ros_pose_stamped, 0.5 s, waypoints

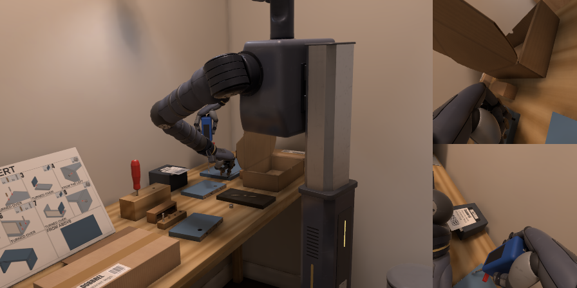R 581 -182 203, -2 4 -100, 79 61 0, 35, tips 15 20 124, 23 70 125, 7 71 125, -10 43 56, -22 41 51. L 470 -189 35, 23 -33 -92, 44 87 -21, 0, tips 21 -44 80, 18 -48 125, 6 -44 74, -10 -41 66, -22 -39 60. Base. Camera -713 1053 569, 69 -69 -23, -71 -70 -4
right_pose: {position: {x: 0.5807, y: -0.1822, z: 0.2034}, orientation: {x: -0.440, y: -0.898, z: -0.012, w: 0.019}}
right_gripper: {position: 0.0354}
right_thumb: {thumb_x: 0.0145, thumb_y: 0.0202, thumb_z: 0.1242}
right_index: {index_x: 0.0228, index_y: 0.0704, index_z: 0.1249}
right_middle: {middle_x: 0.0066, middle_y: 0.0708, middle_z: 0.1252}
right_ring: {ring_x: -0.0101, ring_y: 0.0432, ring_z: 0.0557}
right_little: {little_x: -0.0217, little_y: 0.0413, little_z: 0.0510}
left_pose: {position: {x: 0.4703, y: -0.1889, z: 0.0352}, orientation: {x: 0.208, y: 0.957, z: -0.140, w: 0.148}}
left_gripper: {position: 0.0000}
left_thumb: {thumb_x: 0.0207, thumb_y: -0.0443, thumb_z: 0.0803}
left_index: {index_x: 0.0175, index_y: -0.0480, index_z: 0.1246}
left_middle: {middle_x: 0.0060, middle_y: -0.0438, middle_z: 0.0741}
left_ring: {ring_x: -0.0098, ring_y: -0.0406, ring_z: 0.0662}
left_little: {little_x: -0.0221, little_y: -0.0386, little_z: 0.0599}
base: {forward: 0.0000, left: 0.0000, turn_left: 0.000}

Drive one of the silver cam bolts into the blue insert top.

right_pose: {position: {x: 0.5812, y: -0.1831, z: 0.1991}, orientation: {x: -0.441, y: -0.897, z: -0.012, w: 0.018}}
right_gripper: {position: 0.0210}
right_thumb: {thumb_x: 0.0188, thumb_y: 0.0612, thumb_z: 0.1083}
right_index: {index_x: 0.0212, index_y: 0.0487, index_z: 0.1178}
right_middle: {middle_x: 0.0053, middle_y: 0.0509, middle_z: 0.1171}
right_ring: {ring_x: -0.0102, ring_y: 0.0434, ring_z: 0.0554}
right_little: {little_x: -0.0213, little_y: 0.0413, little_z: 0.0510}
left_pose: {position: {x: 0.4706, y: -0.1890, z: 0.0350}, orientation: {x: 0.208, y: 0.957, z: -0.139, w: 0.148}}
left_thumb: {thumb_x: 0.0207, thumb_y: -0.0444, thumb_z: 0.0804}
left_index: {index_x: 0.0171, index_y: -0.0474, index_z: 0.1243}
left_middle: {middle_x: 0.0058, middle_y: -0.0437, middle_z: 0.0742}
left_ring: {ring_x: -0.0099, ring_y: -0.0403, ring_z: 0.0664}
left_little: {little_x: -0.0220, little_y: -0.0386, little_z: 0.0599}
